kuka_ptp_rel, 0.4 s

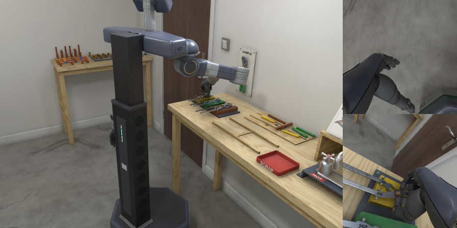R joints 24 74 -100 78 86 -40 -15, 520 26 894, 1 3 -100, 41 91 3, 9, tips 18 30 106, 18 64 107, 6 44 74, -10 40 65, -22 40 58. L joints 90 12 -5 31 2 -34 -7, 107 468 496, -9 -47 -88, -15 -87 48, 96, tips 15 12 123, 21 -106 124, 4 -106 125, -13 -107 122, -28 -104 102. Torso joints 616. Base. Camera -947 -1185 1612, 63 66 -41, 72 -69 0

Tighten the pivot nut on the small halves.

R: PTP_REL {A1 -8.98, A2 -4.91, A3 14.92, A4 -19.97, A5 16.97, A6 -25.25, A7 -49.92}
R: GRIP(5.7)
R: SET_thumb({thumb_x 0.1, thumb_y 4.6, thumb_z -0.3})
R: SET_index({index_x 0.0, index_y -4.0, index_z 0.1})
R: SET_ring({ring_x 0.1, ring_y 0.4, ring_z 1.2})
R: SET_little({little_x 0.3, little_y -1.0, little_z 1.5})
L: PTP_REL {A1 0.05, A2 -0.27, A3 0.01, A4 0.70, A5 -0.05, A6 -0.44, A7 0.00}
SET_torso({t1 -1.5})
